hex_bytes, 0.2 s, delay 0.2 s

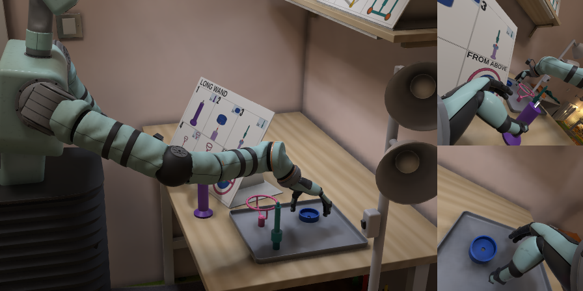R 240 763 1364, 6 98 20, 98 -2 -20, 72, tips 12 -3 104, 18 82 106, 3 82 105. L -57 725 1489, 23 18 -96, -97 0 -24, 58, tips 12 -4 104, 18 -74 106, 3 -75 105. Base. Camera 1555, 0 39 92, 100 0 0

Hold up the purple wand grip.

8008008008008008001B38008008008008008008008008007C07FF90A80080080047D800800800800800800800800800800800800
